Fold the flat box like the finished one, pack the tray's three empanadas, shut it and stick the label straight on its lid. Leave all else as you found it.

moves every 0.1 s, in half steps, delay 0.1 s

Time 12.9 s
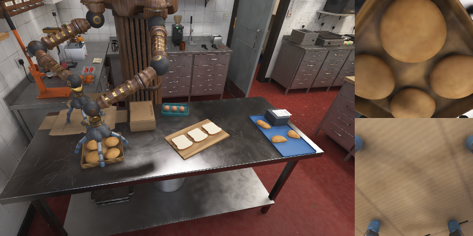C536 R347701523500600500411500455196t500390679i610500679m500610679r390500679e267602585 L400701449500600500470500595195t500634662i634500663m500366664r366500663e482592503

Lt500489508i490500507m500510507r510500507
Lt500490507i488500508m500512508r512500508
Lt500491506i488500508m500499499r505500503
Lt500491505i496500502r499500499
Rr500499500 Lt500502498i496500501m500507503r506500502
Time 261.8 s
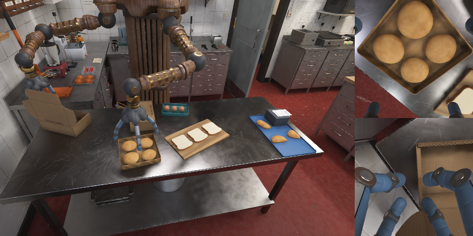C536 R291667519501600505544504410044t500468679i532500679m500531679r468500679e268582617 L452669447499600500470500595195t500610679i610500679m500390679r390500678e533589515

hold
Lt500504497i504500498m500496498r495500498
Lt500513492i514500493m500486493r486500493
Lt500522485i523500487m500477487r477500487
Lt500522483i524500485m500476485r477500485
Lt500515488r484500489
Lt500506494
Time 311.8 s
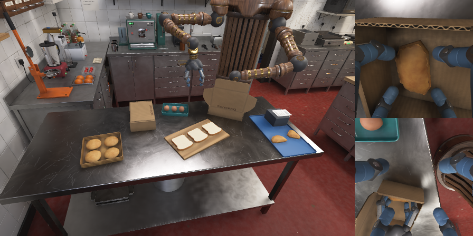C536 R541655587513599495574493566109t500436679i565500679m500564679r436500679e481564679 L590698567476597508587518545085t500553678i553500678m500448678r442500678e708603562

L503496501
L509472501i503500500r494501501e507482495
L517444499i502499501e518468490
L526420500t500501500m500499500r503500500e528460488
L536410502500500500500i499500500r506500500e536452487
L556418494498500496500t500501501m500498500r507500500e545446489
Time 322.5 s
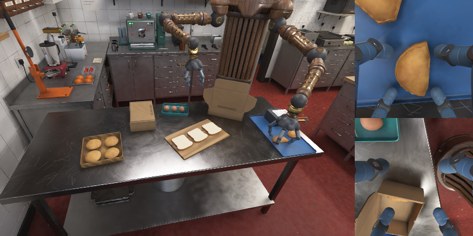C536 R541655586513599495574493566109t500436679i565500679m500564679r436500679e480564679 L678700482500600501576501435092t500555679i556500679m500444679r444500679e733589562

hold
hold
Lt500498500i498500500m500503500r502500500
Lt500495500i496500500m500505500r505500500
hold
Lt500495500i496500500m500505500
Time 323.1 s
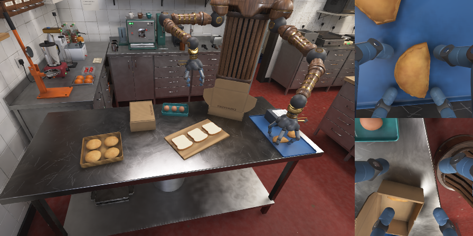C536 R541655587513599495574493566109t500436679i565500679m500564679r436500679e480564679 L678700482500600500576500435089t500554679i555500678m500445679r444500679e733590562

Lt500495500i496500500m500505500r505500500
L502504504t500495500m500505500
Lt500495500i496500500m500505500r505500500
Lt500495500i495500500m500505500r505500500
Lt500495500m500505500
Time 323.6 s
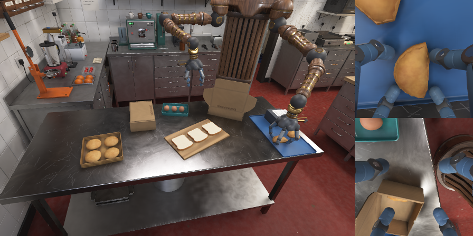C536 R541655587513599495574493566109t500436679i565500679m500564679r436500679e480564679 L678700481500600500576500435073t500546679i553500679m500453679r446500679e733590562

Lt500501500i495500500m500499500r506500500
Lt500501500i495500500m500499500
Li495500500
Li495500500r507500499
Li494500500
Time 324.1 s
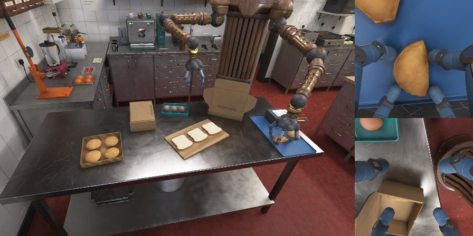C536 R541655587513599495574493566109t500436679i565500679m500564679r436500679e480564679 L678700481500600500576500435071t500544679i550500679m500454679r448500680e733590562

Lr507500499
Li494500500r506500500
Li494500500
Li493500499r506500500
Lr507500499
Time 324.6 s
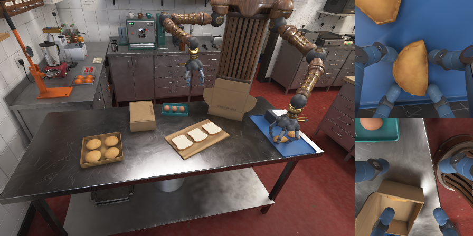C536 R541655587513599495574493566109t500436679i565500679m500564679r436500679e481564679 L678700482500600500576500436071t500544679i548500680m500454679r453500680e732590562

Li497500499m500501500r502500499
Lt500496499i493500498m500506499r507500498
Lt500493498i488500496m500510497r511500496
Lt500492497i486500496m500513496r514500496
Li486500496
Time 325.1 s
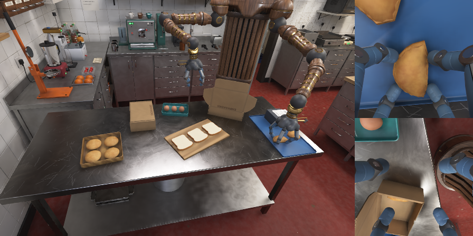C536 R541655587513599495574493566109t500436679i565500679m500564679r436500679e480564679 L678700482500600500576500435067t500542678i545500679m500456679r456501678e732590562

Lr510499497
Lr509498497
Li488500496
hold
L502498504r508497497
L502492504
L501484502i488500496
L501478502
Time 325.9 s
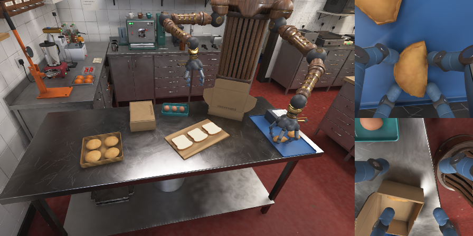C536 R541655586513599495574493566109t500436679i565500679m500564679r436500679e480564679 L678700482500600500576500436064t500541678i544500678m500457678r458501678e733590562

L502474504
L502468504
L501460502
L501460502e494478492
L501474502
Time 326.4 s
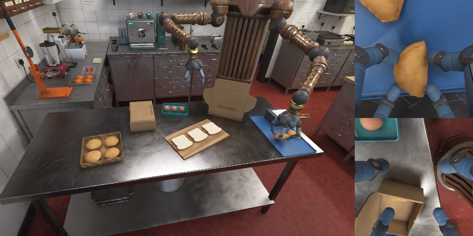C536 R541654587513599495574493566109t500436679i565500679m500564679r436500679e480564679 L678693482500600500576500436064t500541678i544500678m501457678r458501678e736586562

hold
hold
Lm500511496r508496497
L501492506
L502464519500494500500
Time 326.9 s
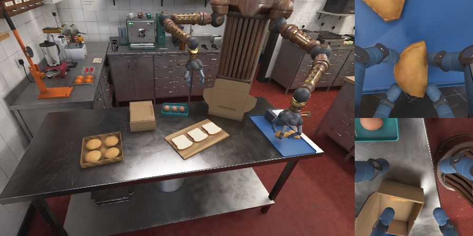C536 R541655586513599495574493566109t500436679i565500679m500564679r436500679e480564679 L678690482500600500576500436064t500541678i544500678m501457678r459500678e736583562

L503436532500486500500
L502424545500482500500
L501430554500478500500e539456510
L500446565500472500500e540458513
L497462580502466499500e539470516
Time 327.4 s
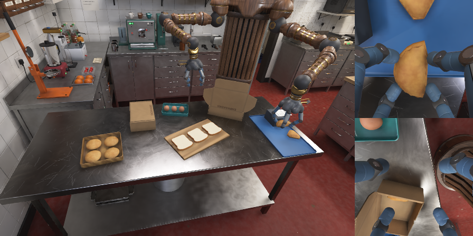C536 R541654587513599495574493566109t500436679i565500679m500564679r436500679e480564679 L678674493500600499586499449064t500541678i544500678m501457678r459500678e748573564

L495478585503464501500e535482516
L495488585503462501500e530490515
L496494587503462501500e531494517
L494494587503464501500e529494516
L491494586503464501500i487499496m499511496r507497498e517496510
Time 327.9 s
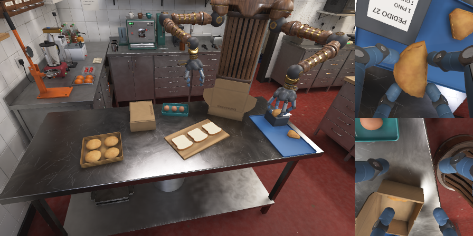C536 R541655586513599495574493566109t500436679i565500679m500564679r436500679e480564679 L677669516500600499598500482064t500541678i544500678m501457678r459500678e760566570

L486494584502464499500
L478496581502462499500
L466496578503462501500
L457498573503464501500e483510490
L447500570502466499500e468512481
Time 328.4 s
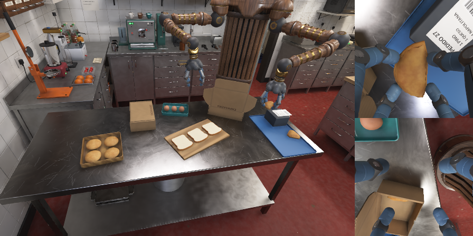C536 R541655587513599495574493566109t500436679i565500679m500564679r436500679e480564679 L670668538500600500598500518064t500541678i544500678m501457678r458500678e764566573

L431502567500468500500e449518472
L416504562500472500500e438522466
L405504552503480501500e418522461
L401508542503488501500
L398512531500494500500
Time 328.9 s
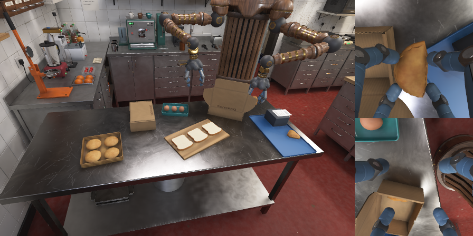C536 R541654586513599495574493566109t500436679i565500679m500564679r436500679e481564679 L648670554500600500591500543064t500541678i544500678m501457678r458500678e750570565

L395514525e395528469
L395512523e393522474
L398514522e396524481
L412534518e411536490
L433554511e429542498
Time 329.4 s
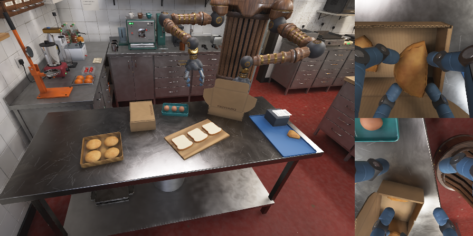C536 R541655587513599495574493566109t500436679i565500679m500564679r436500679e481564679 L618675560501600500590499544064t500541678i544500678m501457678r458500678e721577557

L463570505e456546504
L487578499e475550508
L496578495t501496499m499512496r507496498e482548510
L497570497e482542510
L488544503
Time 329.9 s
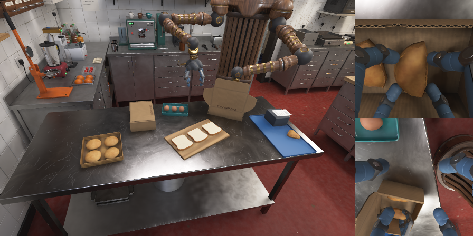C536 R541655587513599495574493566109t500436679i565500679m500564679r436500679e481564679 L610695561501600501590499544064t500541678i544500678m500457678r458500678e708589558

L477516508
L472504512
L477502512t500497499i491500497m499509497r505497498
L486500508t500499499i497500499m500503499r502499499
Lt500501500i501500500m500499500r499500500
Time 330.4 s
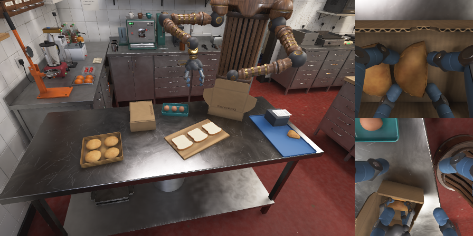C536 R541655587513599495574493566109t500436679i565500679m500564679r436500679e480564679 L603700563501600500590499544064t500541678i544500678m500457678r458500678e702594559

Lt500501500i501500500m500499500
Lt500502500i502500500m500498500r498499500
Lt500503500i502500500m500498500r497499500
Lt500506500i505500500m500495500r494499500
Lt500506500i505500500m500495500
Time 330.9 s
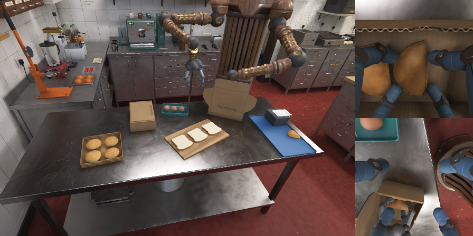C536 R541655587513599495574493566109t500436679i565500679m500564679r436500679e481564679 L603700563500600500590500544070t500544678i547500678m500454678r455500678e701594559

Lt500504500
Lt500502501r498500501
Lt500501501
Li499500501
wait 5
L504498500
hold
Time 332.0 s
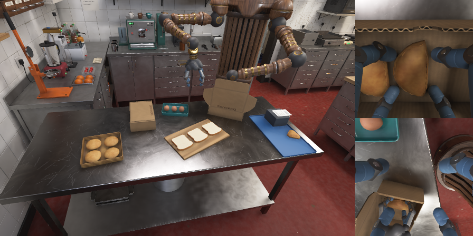C536 R541655587513599495574493566109t500436679i565500679m500564679r436500679e481564679 L603700563500600500590500544081t500550679i550500679m500450678r450500679e701594559

hold
hold
L500476500500498500500
L500450500e503472492
L506422504e508454488
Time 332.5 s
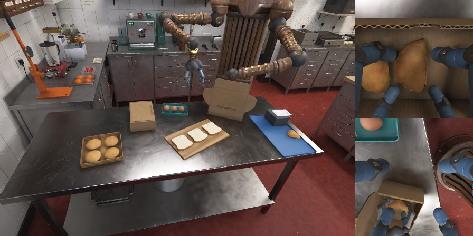C536 R541655587513599495574493566109t500436679i565500679m500564679r436500679e481564679 L603696562500600500589500545081t500550679i550500679m500450678r450500679e702593559

L514404507m500501501e523448488
L536406504e542450491
L564424497500500500500t500499500i498500500r502500500e563454495
L588452486t500497499i495500499m500503499r505500499e583468501
L603476482t500494498i490500497m500508497r510500497e595480509
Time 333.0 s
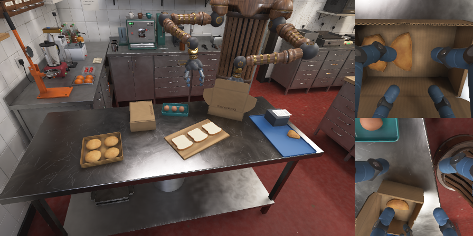C536 R541655587513599495574493566109t500436679i565500679m500564679r436500679e481564679 L613674562499600499589501545079t500549679i549500679m500450679r451500679e712579556

L609488480t500499500i497500499m500503499r503500499e600484516
L609488480t500496499i494500498m500507498r506500498e598482521
L607488480t500502501i501500501m500499501r498500501e593482525
L605488477t500497499i495500499m500504499r505500499e589480530
L605490470t500500501i503500502m500498502r497500502e588478534
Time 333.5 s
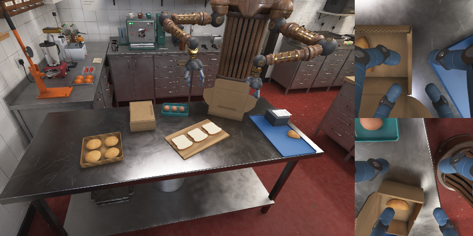C536 R541655587513599495574493566109t500436679i565500679m500564679r436500679e481564679 L642671556499600499589501545069t500546678i542500678m500457677r457500677e741574562

L603492467502502499500t500499500i499500500m500501500r501500500e581484537
L602494459502504499500t500495499i494500498m500507498r506500498e573486538
L597494452499504498500t500500501i502500501m500499501r498500501e566484537
L593498447499504498500t500501501e553484532
L588502441500506500500e546490531
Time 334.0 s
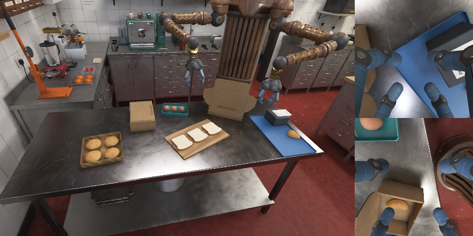C536 R541655587513599495574493566109t500436679i565500679m500564679r436500679e481564679 L670669545499600500591500542064t500543678i540500678m500459678r459500678e764568573

L584504432500506500500e532496523
L579510429499506498500e520502516
L573518427499506498500e510512509
L569522423497506499500e507514506
L566526420497506499500e497518499
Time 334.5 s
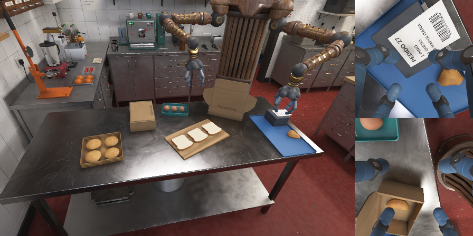C536 R541655587513599495574493566109t500436679i565500679m500564679r436500679e481564679 L692672525500600501593500536069t500544679i544500679m500456679r456500679e774567580

L564526421497506499500e488524492
L562526421497506499500e485526491
L558526427498504501500e482524488
L536514456e485516489
L510504487
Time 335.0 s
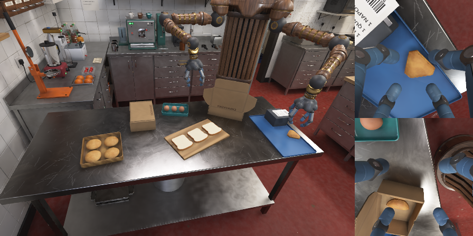C536 R541655586513599495574493566109t500436679i565500679m500564679r436500679e481564679 L710680503499600501595501532069t500545679i544500679m500456679r456500679e773573579

hold
hold
L498498505499502498500
L499498503
L488512488
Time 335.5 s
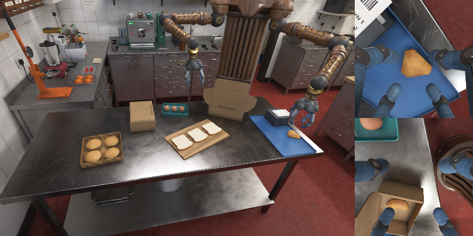C536 R541654587513599495574493566109t500436679i565500679m500564679r436500679e480564679 L710680503500600500595500531069t500545679i544500679m500456679r456500679e772573579

L472538464499500498500
L468558460
L478562474e450542475
L492554491e469532487
L498538501
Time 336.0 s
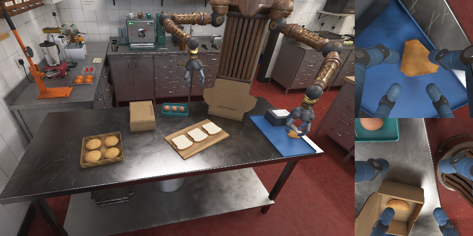C536 R541655586513599495574493566109t500436679i565500679m500564679r436500679e481564679 L704693495501600501595499531069t500545679i544500679m500456679r456500679e762582573

L497522503
L490512502
L482506499
L478504499
L478504499
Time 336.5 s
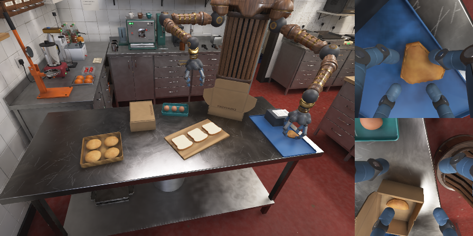C536 R541654587513599495574493566109t500436679i565500679m500564679r436500679e481564679 L701698494501600500595499531070t500545679i544500679m500456679r456500679e759586572

L478502499
L485500500t500505500i506500500m500495500r495500500
L497500503t500507500i507500500m500494500r494500500
L506500504t500508500
Lt500503500r497500500
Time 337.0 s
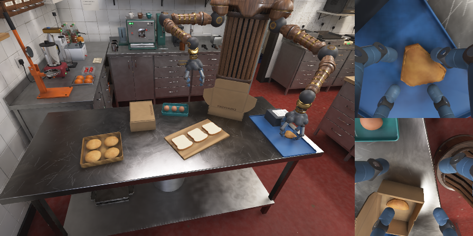C536 R541655586513599495574493566109t500436679i565500679m500564679r436500679e480564679 L698699494501600500595499531079t500550679i549500679m500451679r451500679e756587571

Lt500499500
Lt500498500
hold
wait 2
L499496503
hold
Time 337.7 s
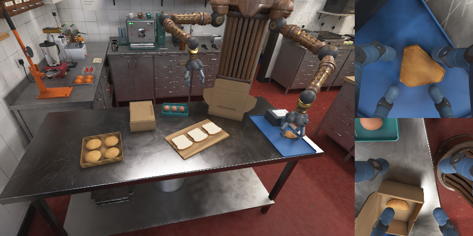C536 R541655586513599495574493566109t500436679i565500679m500564679r436500679e480564679 L698699494501600500595499531081t500551679i551500679m500450679r449500679e756587571

hold
hold
L504502500
L508504499
L506508499
L503508501
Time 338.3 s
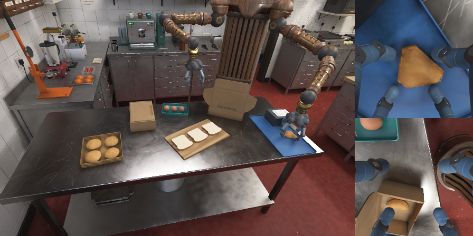C536 R541655586513599495574493566109t500436679i565500679m500564679r436500679e480564679 L699700493501600500595499531081t500551679i551500679m500450679r449500679e756587571

L501504502
L501504502m500499500
hold
hold
Lt500495500i495500500m500505500r505500500
hold
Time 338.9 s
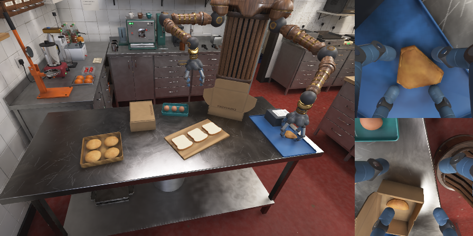C536 R541655587513599495574493566109t500436679i565500679m500564679r436500679e481564679 L699700493500600500595500531081t500551679i551500679m500450679r449500679e756588571

Lt500495500
Lt500495500i494500500m500505500r506500500
Lt500495500m500505500r506500500
Lt500495500i494500499m500505500
Lt500495500i493500499m500505500r507500499
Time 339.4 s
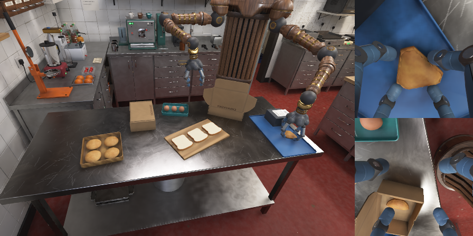C536 R541655587513599495574493566109t500436679i565500679m500564679r436500679e481564679 L699700493500600500595500531066t500543679i550500680m500457679r454500680e756588571

Lt500500499i493500499m499500500r507500499
Lt500501500i495500500m499499500r502500500
Lt500498499i499500499m499502499r502500499
Lt500494498i495500498m499506498r506500498
Lt500491497i491500497m500511496r511500496
Lt500490497i489500497m500514496r514500496
hold
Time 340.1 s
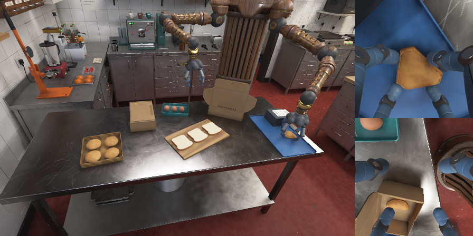C536 R541655586513599495574493566109t500436679i565500679m500564679r436500679e481564679 L699701493500600500595500531062t500541678i543500678m500459678r457500679e756588571

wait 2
L502498504
L502492504e491496493
L501484502e493490494
L501478502e496490495
L501476502e496490495
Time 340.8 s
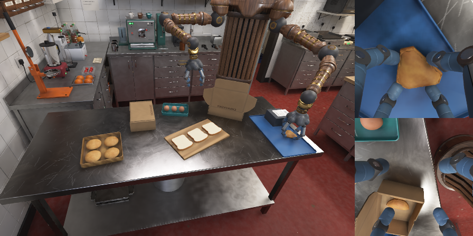C536 R541655586513599495574493566109t500436679i565500679m500564679r436500679e480564679 L699699493501600500595500531060t500540679i542500678m501460679r458500679e756587571

L499470503i490501497m498511496
L501462502
L501460502
L501474502
L501490502
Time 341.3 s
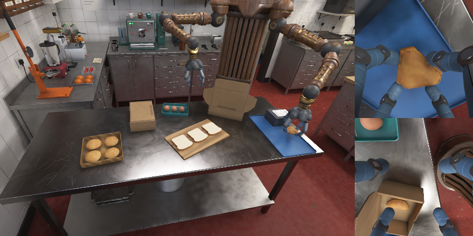C536 R541654586513599495574493566109t500436679i565500679m500564679r436500679e480564679 L699690493500600500595500531060t500540679i542499678m501460678r458500679e759582571

Li491502497r512501496
hold
L500492504
L497462508
L492432512e505462496
L485422522e507454497
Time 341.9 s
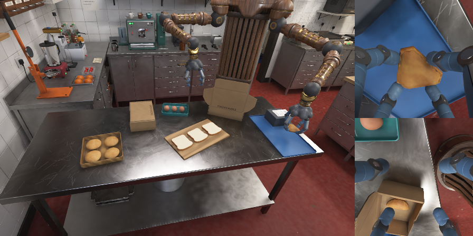C536 R541655586513599495574493566109t500436679i565500679m500564679r436500679e480564679 L698685494501600500595499531060t500540679i542500678m501460678r458500679e760580571

L479428533e509458501
L472448557501496502500e516468506
L462466579501494502500
L459480592502494499500
L458486594502494499500
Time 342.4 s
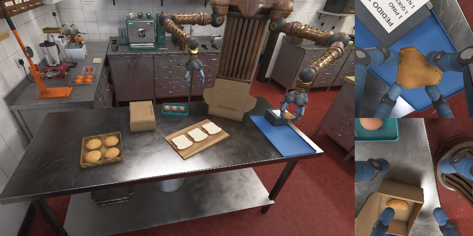C536 R541655586513599495574493566109t500436679i565500679m500564679r436500679e480564679 L691670509500600499594500534060t500540679i542500678m501460678r458500679e766568574

L454492596503494501500t500491497i491503497m498510496r512502496e506492504
L452494592503494501500e497490497
L447494590502494499500
L439496587502494499500
L433496578501494502500
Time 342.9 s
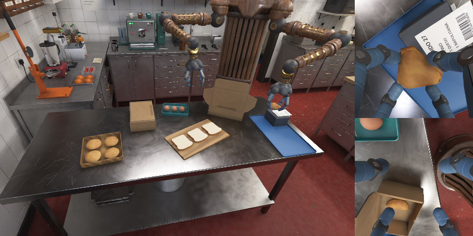C536 R541655586513599495574493566109t500436679i565500679m500564679r436500679e480564679 L677668534501600499592499539060t500541679i542500678m501461678r458501679e768565575

L427500574503494501500e456514473
L420502567501496497500e436510462
L412504559498496494500e418510455
L407506548499498492500e399514452
L403506537498500490500e379510451
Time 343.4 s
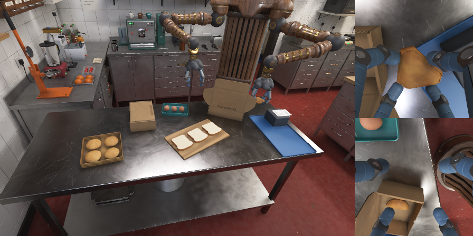C536 R541655587513599495574493566109t500436679i565500679m500564679r436500679e481564679 L655669552504600499590497544060t500541679i542500678m501461678r458501679e754568567

L401510529496500486500i491503497m498508497
L400512525494500485500
L398512522494500485500e354512473
L402516520494500485500
L418532516495500487500
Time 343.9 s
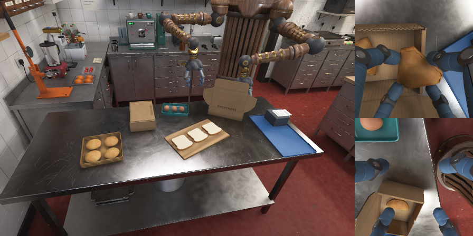C536 R541655586513599495574493566109t500436679i565500679m500564679r436500679e481564679 L627673559518598494588486545060t500541679i542500678m501461678r458501679e717570556

L439552509495500489500
L473566498e438538507
L502572490
L517568488
L520558491t500490496i492504497r513501495
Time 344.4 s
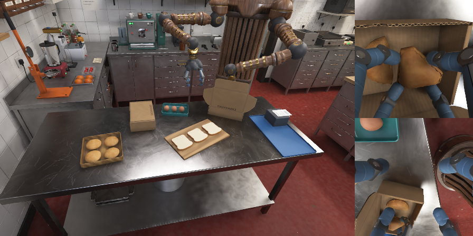C536 R541655587513599495574493566109t500436679i565500679m500564679r436500679e481564679 L616689559525596492587481545060t500541679i542500678m501461678r458501679e695580556

L515544494
L508530499498500501500t500492497i494503498m499506498r510501497
L504514500t500498499i498501499m499502499r503500499
Lt500501500i500499500m500499500r499500500
L504498500500500500500t500501500i501500500r498500500
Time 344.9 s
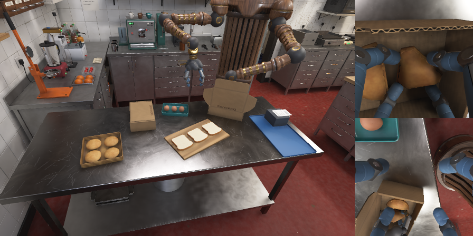C536 R541655587513599495574493566109t500436679i565500679m500564679r436500679e481564679 L618699557525597492587482545061t500542679i542500678m501460678r457500679e696587558

Lt500502500i502500500m500498500r498500500e491496499
Lt500502500i503500500m500498500r498500500
Lt500504500i504500500m500496500r496500500
Li504500500r498500500
Li504500500
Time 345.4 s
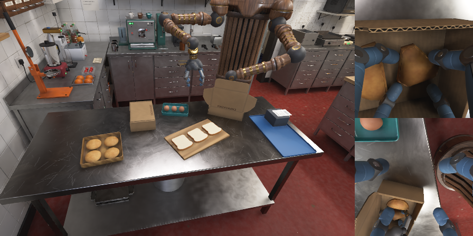C536 R541655587513599495574493566109t500436679i565500679m500564679r436500679e481564679 L619699557525596492587481545068t500545679i545500678m501457678r454500679e696586557

hold
Li503500501m500498500
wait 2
L496472506
L489444509
L486420513t500501500i499500500e491458493
